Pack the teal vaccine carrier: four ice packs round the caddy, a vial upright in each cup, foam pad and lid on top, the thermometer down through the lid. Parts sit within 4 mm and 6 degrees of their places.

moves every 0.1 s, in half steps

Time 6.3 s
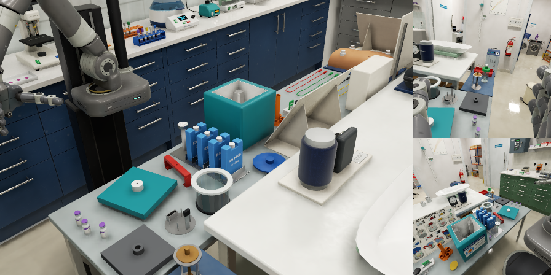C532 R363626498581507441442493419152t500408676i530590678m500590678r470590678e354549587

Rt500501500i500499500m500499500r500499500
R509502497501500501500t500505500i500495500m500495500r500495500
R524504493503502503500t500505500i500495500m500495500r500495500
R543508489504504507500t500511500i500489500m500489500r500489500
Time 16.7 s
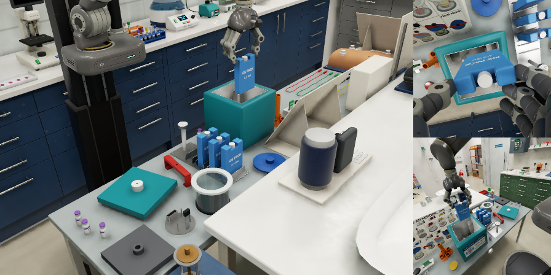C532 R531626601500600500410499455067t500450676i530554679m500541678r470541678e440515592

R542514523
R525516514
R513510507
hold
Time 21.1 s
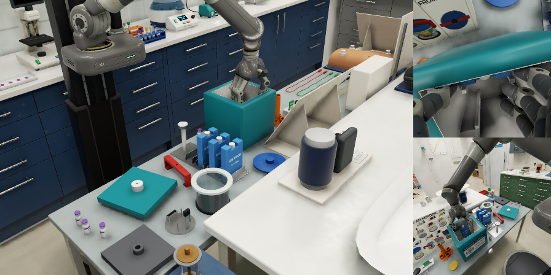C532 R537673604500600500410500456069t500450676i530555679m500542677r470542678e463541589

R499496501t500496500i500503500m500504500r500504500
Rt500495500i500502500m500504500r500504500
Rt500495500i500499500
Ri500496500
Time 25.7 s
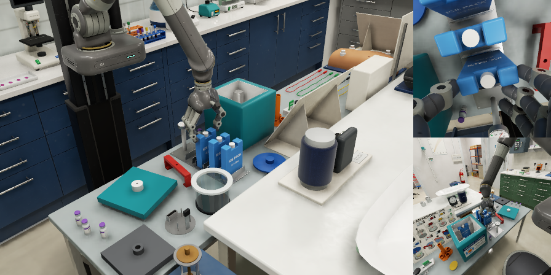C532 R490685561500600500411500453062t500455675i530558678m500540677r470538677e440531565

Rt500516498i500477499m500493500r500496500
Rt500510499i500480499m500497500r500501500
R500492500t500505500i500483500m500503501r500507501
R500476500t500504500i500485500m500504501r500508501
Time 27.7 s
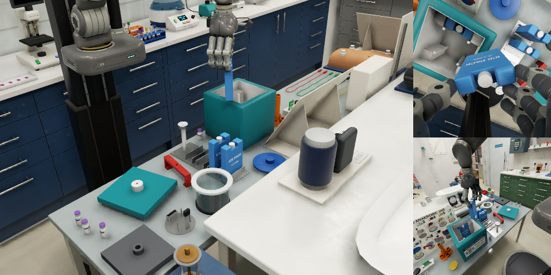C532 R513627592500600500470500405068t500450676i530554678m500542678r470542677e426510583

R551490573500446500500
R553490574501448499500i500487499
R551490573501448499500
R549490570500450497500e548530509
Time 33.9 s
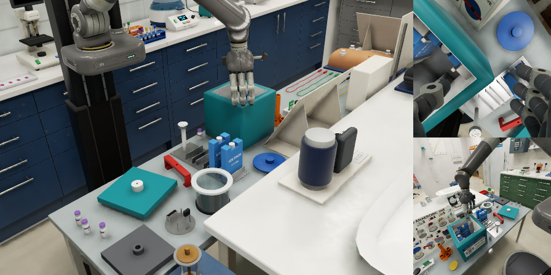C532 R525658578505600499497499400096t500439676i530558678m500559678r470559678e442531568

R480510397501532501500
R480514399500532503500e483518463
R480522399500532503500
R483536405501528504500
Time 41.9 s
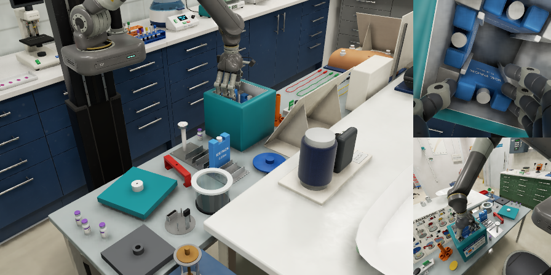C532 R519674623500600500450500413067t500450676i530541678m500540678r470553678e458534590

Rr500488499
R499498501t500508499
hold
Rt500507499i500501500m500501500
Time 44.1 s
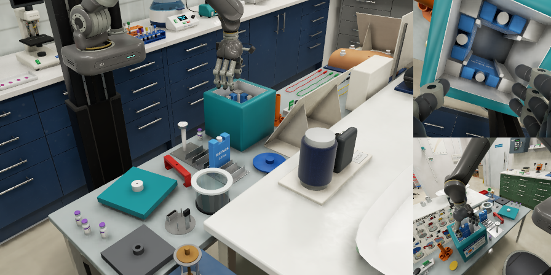C532 R519658620500600500451500413096t500438676i530558678m500557678r470558678e450525589

R491480436e472486469
R488496419e475494463
R484506406500498500500e475500457
R483510397e472502454
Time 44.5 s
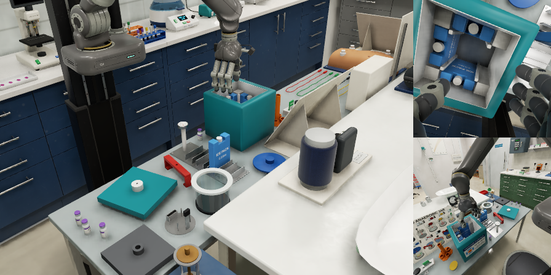C532 R516656603500600500451500413096t500439676i530558678m500558678r470558678e443523581

R483512394e475506454
R484510395e475508454
R483510397e476510456
R481514395e476514456
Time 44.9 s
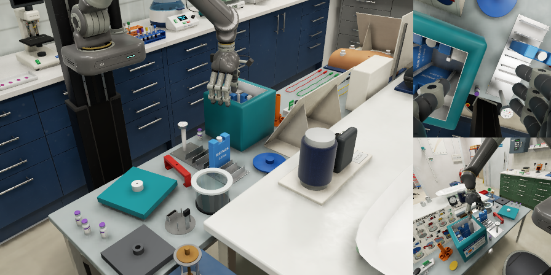C532 R512658580500600500451501413096t500439676i530558678m500558678r470558678e437525571

R483518397500498500500
R484526401
R486540408
R488548422
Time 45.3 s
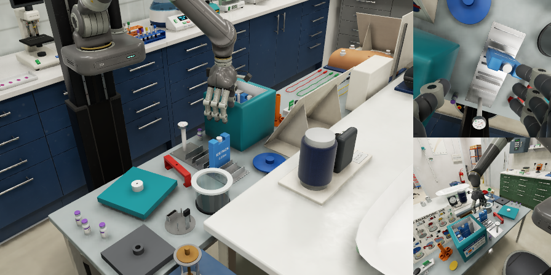C532 R508665558500600501452501412096t500439676i530558678m500558678r470558678e434530561

R491546436
R491536450
R493524465497500500500
R496514479
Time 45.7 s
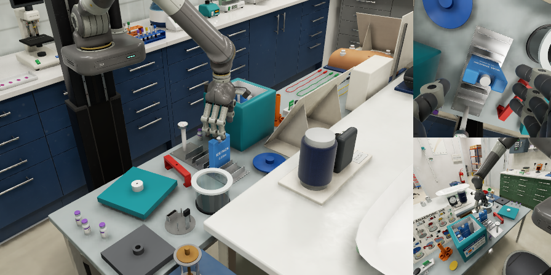C532 R506673546500600501452500412096t500439676i530558678m500558678r470558678e434536555

hold
hold
hold
R500500500
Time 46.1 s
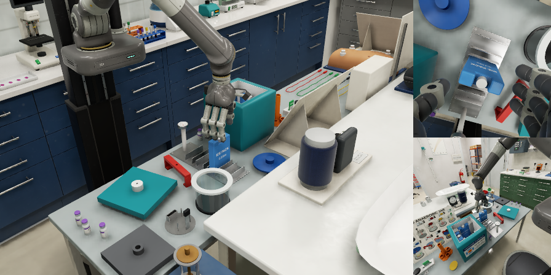C532 R506674546500600500452500412096t500439676i530558678m500558678r470558678e435537555

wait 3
R500502500
hold
R500500500
hold
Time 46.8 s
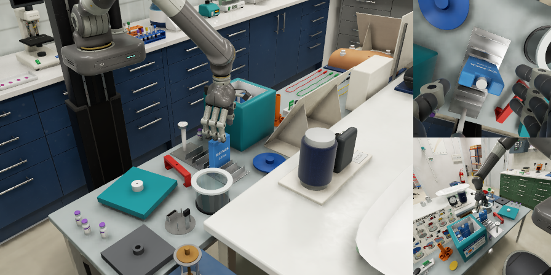C532 R506674545500600500452500412096t500439676i530558678m500558678r470558678e435537555

R500500500e496504493
R500512500
R500524500
R500534500
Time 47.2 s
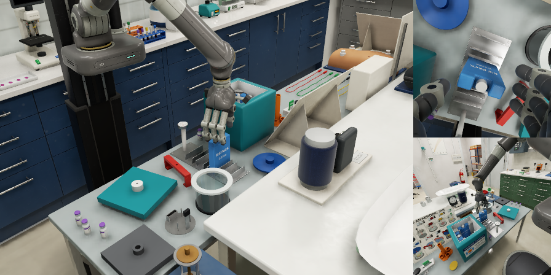C532 R506677545500600500452500412096t500439676i530558678m500558678r470558678e435539554

R501538501
R499536501
R499528499t500505500i500496500m500495500r500497499
R500518500t500513500i500488500m500488500r500489499
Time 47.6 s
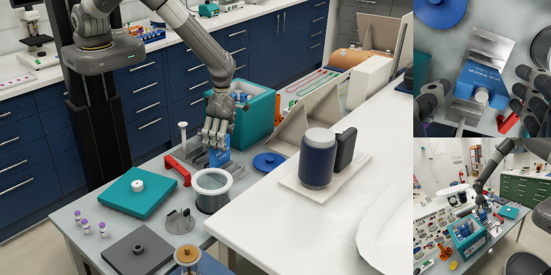C532 R506685546500600500452500412092t500441676i530556678m500556678r470556678e438544553

R500508500i500488500r500488500
Ri500495500m500495500r500495500
Rt500499500r500499500
Rt500511499i500496500m500496500r500493500
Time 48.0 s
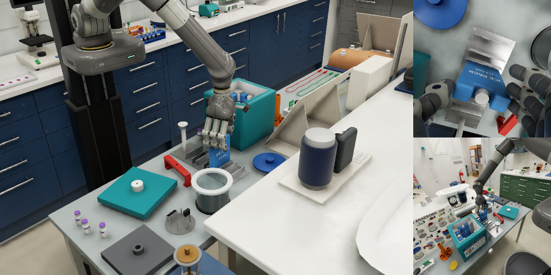C532 R506685546500600500452500412078t500446676i530548678m500548678r470552678e439544553

R500502500t500524496i500489499m500489499r500486499
Rt500534493i500484498m500484498r500481498
Rt500528494i500489498m500489498
R499498499t500523496i500491499m500491499r500476498
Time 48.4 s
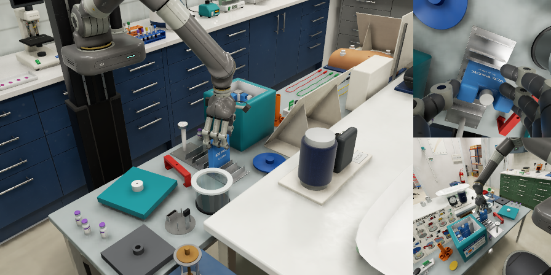C532 R506685546500600500452500412058t500456675i530534676m500537676r470558678e439544553

R499486499t500514498i500499500m500497500r500477499
R500470500t500508499i500503501m500500501r500480499
R501446501501498499500t500504500i500507502m500504501r500483500
R500428503500496500500t500503500i500507501m500506501r500484500e472462508
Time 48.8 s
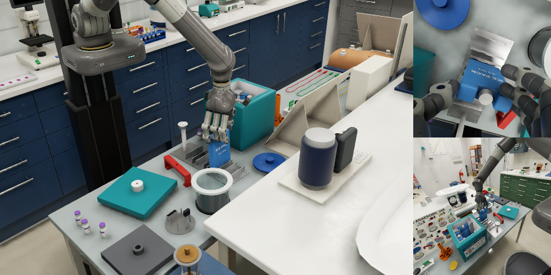C532 R506677546501600500453500412061t500453676i530537677m500537677r470556678e436540554

R501420513500490500500t500502500i500506501m500506501r500485500
R504420527500480500500t500502500r500487499
R507416544501468501500i500503500m500501500
R508414554501460501500t500505500i500501500m500499500
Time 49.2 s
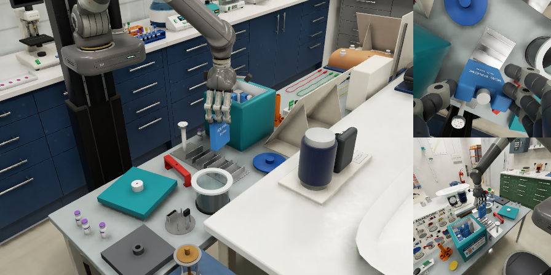C532 R507659553501600500471500404069t500449676i530541678m500542678r470553678e430530559

R509414558501458501500t500508499i500499500m500497500r500486499
R509414558501458501500t500511499i500497500m500496500r500485499e480464525
R511414560500456503500t500512499e480466525
R509418558499456501500r500487499
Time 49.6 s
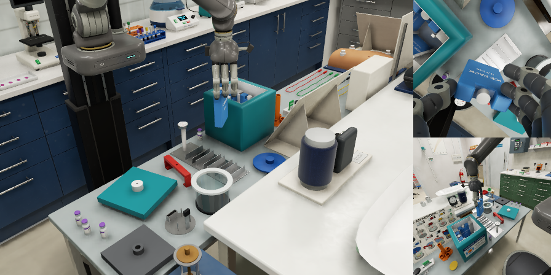C532 R510641566500600500504499400065t500450676i530539678m500539678r470553678e425521565

R511430562501454501500t500509499m500500499
R510442568501450501500t500507499i500501500m500501500r500488499
R513460568501450501500t500505499i500502500m500502500r500489499
R510474568501450501500m500503500
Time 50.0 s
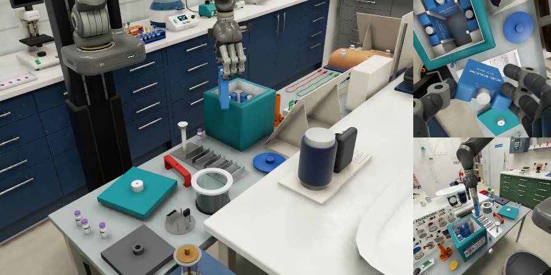C532 R512630580500600500540500409067t500450676i530540678m500539678r470553678e424516571

R510478568501450501500t500505500i500502500e511502506
R510480568501450501500t500507500i500501500m500501500
R511484565500452500500t500509499i500499500m500499500r500487499
R511490562500454500500t500512499i500498500m500497500r500486499
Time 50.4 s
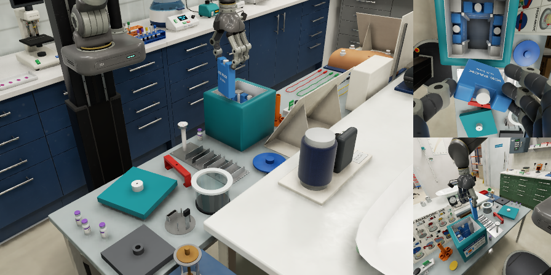C532 R515626595500600500572500430068t500449676i530541678m500541678r470553678e427516573

R509500555500460500500i500497500r500485499
R507510544501468501500t500511499i500498500r500487499
R504514530501476501500t500509499i500500499
R503514520500484500500t500507499i500501500m500501500r500488499
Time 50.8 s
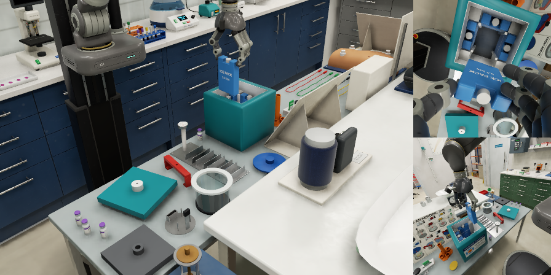C532 R517629604500600500586501449065t500450676i530539677m500539678r470553678e431518574

R500508511500492500500t500506499i500502500m500502500r500489499
Rt500505499i500502500
Ri500502500m500502500
Rt500507499i500501500m500501500
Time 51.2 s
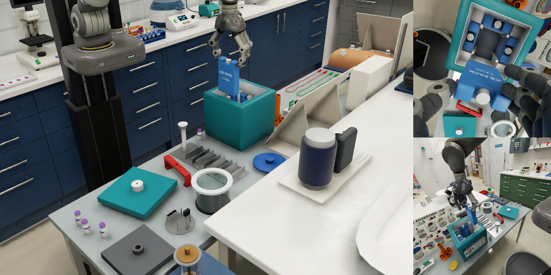C532 R517630605499600500587501450068t500449676i530541678m500540678r470553678e433519574

Rt500509499i500499500m500499500r500487499
Rt500510499i500498500m500498500r500486499
R500504500
R500516500499500499500r500487499e507510493
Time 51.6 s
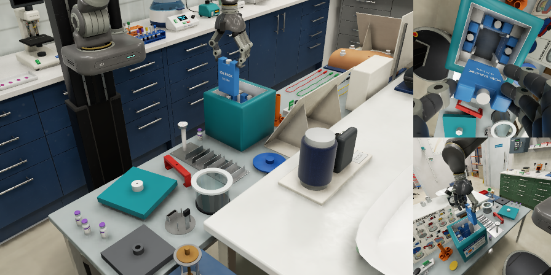C532 R517631605500600500587501450066t500450676i530540678m500539678r470553678e433519574

R501526499t500509499r500488499
R500532497t500508499i500501500m500501500
R499538499t500507500r500489499
R499538499t500506500
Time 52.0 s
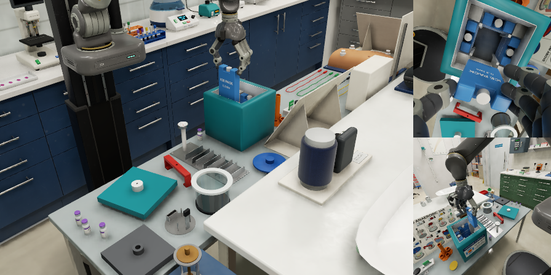C532 R517639604500600500587500450067t500449676i530540678m500540678r470553678e436522572

R499536499i500501500m500501500
R499534499t500507499
R497538500t500509499r500487499
R499548501t500510499i500499500m500499500
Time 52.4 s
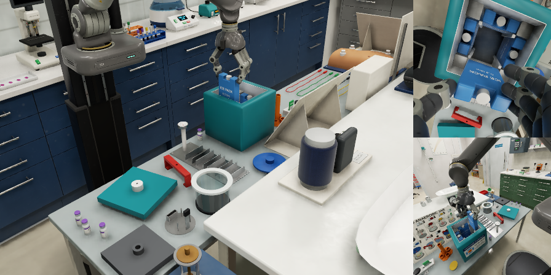C532 R516648604500600500587500450067t500449676i530540678m500540678r470553678e439526571

R499558499r500488499e526532489
R499566499
R497570500t500509499
R497568503t500508499
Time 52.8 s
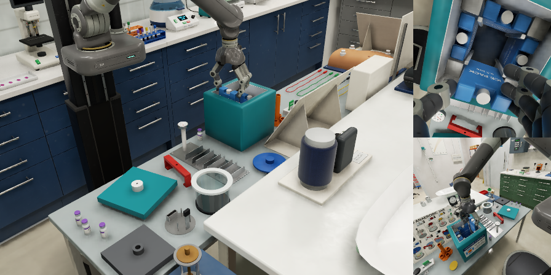C532 R516663604500600500587500450066t500450676i530540678m500539678r470553678e445533569

R499560501t500507499i500501500m500501500r500489499
R499546499
R499530499
R499518501t500507500
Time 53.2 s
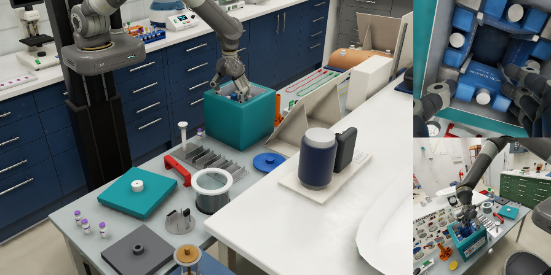C532 R516673604500600500587500450067t500450676i530540678m500540678r470553678e450539569

R499508501
R499500499
R499498499t500509499r500488499
Ri500499500
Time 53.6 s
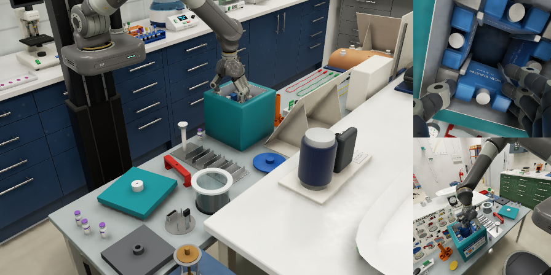C532 R516674604500600500587500450067t500449676i530540678m500540678r470553678e451540569

Rm500499500
R500500500t500504500r500494500
R500498500t500499500i500501500m500501500r500499500
Rr500501500
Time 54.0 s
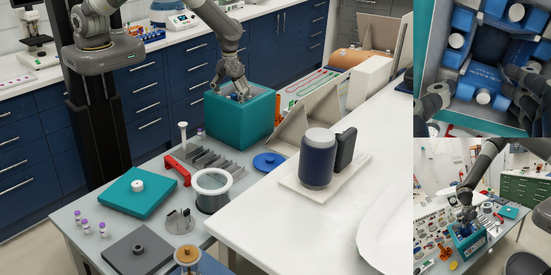C532 R516674604500600500587500450068t500449676i530540678m500540678r470554678e451540569

hold
Rt500499500i500502500m500502500r500501500
R500498500t500497500i500503500m500503500r500503500
R501498501t500495500i500504500m500504500r500502500
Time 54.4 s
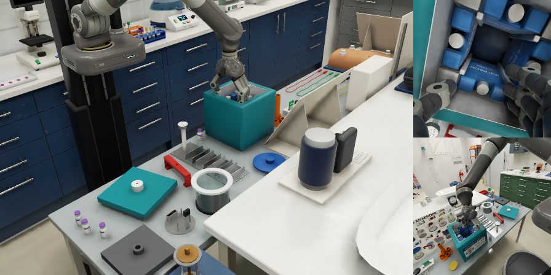C532 R516674605500600500587500450071t500447676i530542678m500542678r470555678e451540569

Rt500495500r500499500
Rt500498500i500507500m500506500r500496500
Rt500501500i500507500m500508500
hold
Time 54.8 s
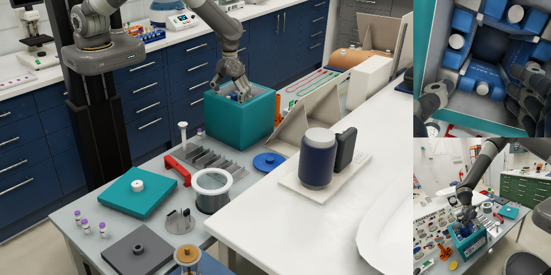C532 R517673605500600500587500450081t500445676i530549678m500549678r470553678e451540569

R500490500e496500493
R500476500i500502500
R499458499t500505500i500495501m500495501r500495500
R501440501
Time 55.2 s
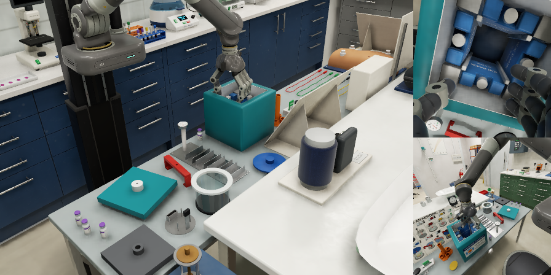C532 R517667605500600500587500450079t500447676i530549678m500549678r470550678e448537569

R508436509t500512500i500488500m500488500r500488500
R520442514500498500500t500511500i500495500m500495500r500489500
R538460522t500512500i500489500m500489500r500488500
R555482533500496500500t500511500i500495500m500495500r500490500
